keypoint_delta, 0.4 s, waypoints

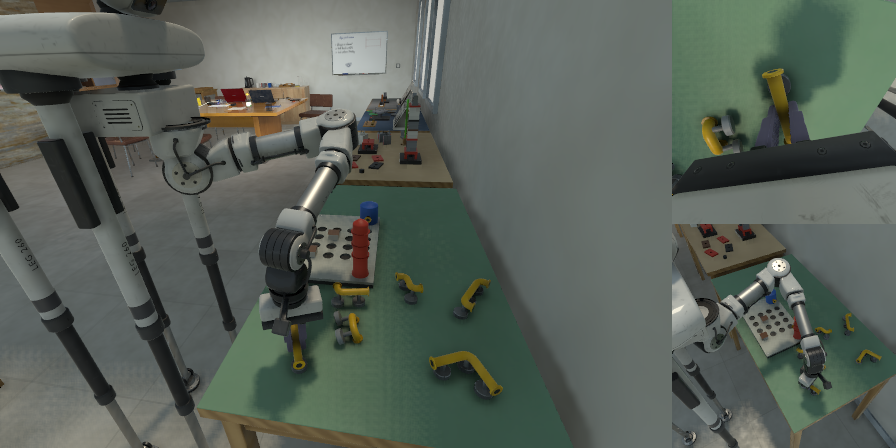R -97 500 427, 0 100 0, -98 0 -21, 15. Base. Camera 538, -2 47 88, 100 3 0

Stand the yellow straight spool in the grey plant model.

R502435523487500496515501504
